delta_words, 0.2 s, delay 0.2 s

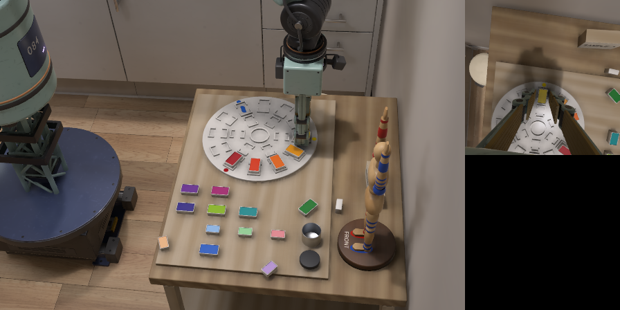R 97 1081 1026, 0 100 0, -14 0 -99, 38. Camera 1129, -5 75 66, 100 6 0

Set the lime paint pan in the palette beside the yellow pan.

R left 1 up 13 near 1 tipaway 0 open 1
